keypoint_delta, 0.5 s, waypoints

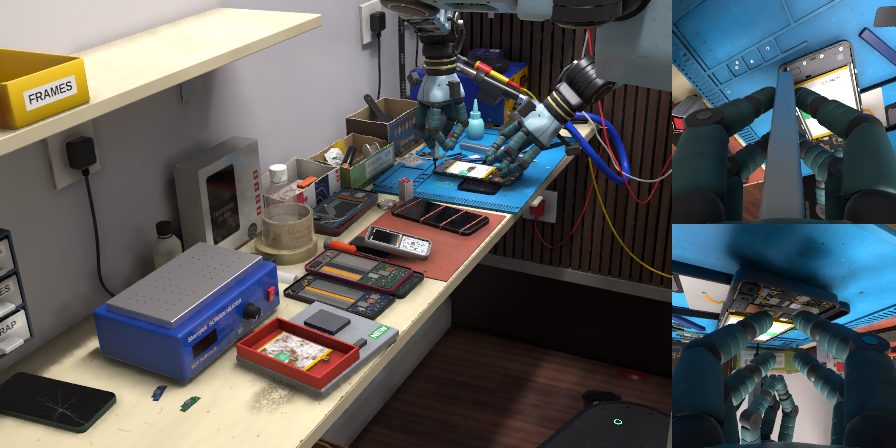R 277 601 1543, -71 70 6, -8 0 -100, 14, tips 18 -16 132, 19 15 131, -19 15 131, -19 -15 131. L 173 568 1577, 1 100 -9, 83 4 56, 7, tips 18 13 131, 19 -10 131, -19 -5 130, -19 5 130. Base. Camera 645, -2 42 91, 100 5 0

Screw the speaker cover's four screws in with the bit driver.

R500506501501501510500501492t501496501i500505502m500500500r500500500 L487505497470500484484500539t501485493i501525485m500520489r500480488 B500500500
